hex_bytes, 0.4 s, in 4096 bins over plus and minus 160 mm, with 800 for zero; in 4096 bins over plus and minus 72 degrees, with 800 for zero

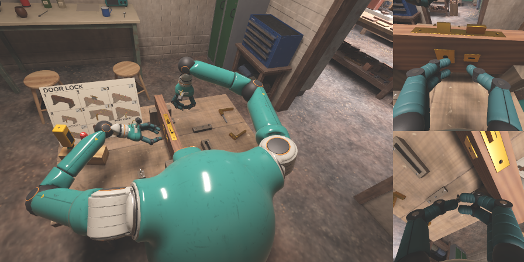R 5 648 716, 0 100 -2, -98 0 19, 0, tips 0 -9 129, 12 10 131, -12 6 130. L -108 707 580, 85 42 32, 35 0 -94, 29, tips 0 24 145, 12 -23 146, -12 -23 146. Base. Camera 856, 8 75 66, 99 -11 0

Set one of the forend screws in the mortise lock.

9E4AE57F3807803563FFF800800800800800800800800800800800800800800800C38800800800800800800800800800800800800
